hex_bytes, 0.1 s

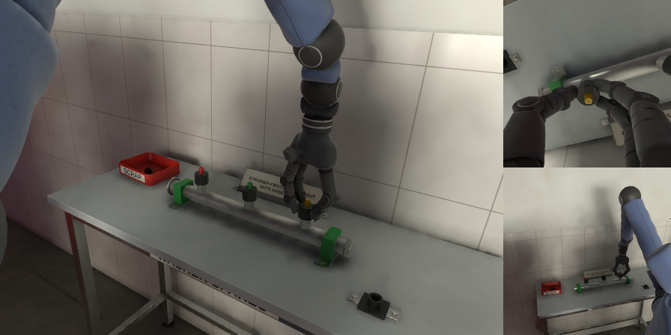R 138 390 694, -1 100 0, -60 0 80, 25, tips 0 -25 176, 15 22 177, -15 23 178. Base. Camera 1293, 1 40 92, 100 -4 0

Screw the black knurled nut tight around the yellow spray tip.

8087FE8027FE801A79EDD800800800800800800800800800800800800
